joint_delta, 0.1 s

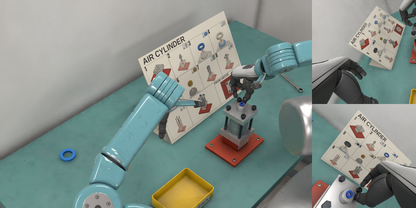R joints 141 37 -104 113 83 -75 74, 547 -119 171, -1 0 -100, 100 7 -1, 10, tips 15 29 125, 16 64 125, 6 45 71. L joints 129 52 -77 113 88 -87 47, 526 191 231, 0 0 -100, -96 28 0, 63, tips 15 -8 125, 21 -86 126, 4 -86 126. Torso joints 151. Base. Camera -159 618 1005, 64 -40 -66, -52 -85 0

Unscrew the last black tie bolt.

R529387463443536352800499t500501500i500500500m500500501 L499500500500500501500501t500500500i500500500m500501499 B500500500
